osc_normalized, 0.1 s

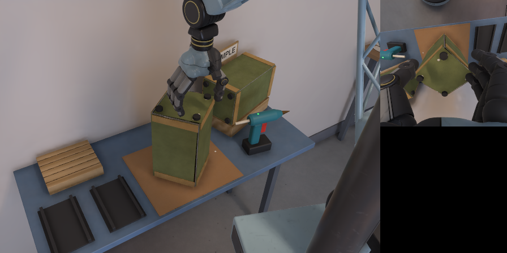R 566 233 375, 0 2 -100, -20 98 2, 110, tips 0 -67 176, 30 66 178, 0 66 179, -30 66 179. Base. Camera -243 426 986, 74 -16 -65, -19 -98 3

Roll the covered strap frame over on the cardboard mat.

[0.005, 0.001, 0.000, 0.000, 0.000, -0.029, -0.72, 0.000, -0.022, 0.000, 0.000, 0.024, 0.000, 0.000, 0.022, 0.000, 0.000, 0.024, 0.000, 0.000, 0.000, 0.000]
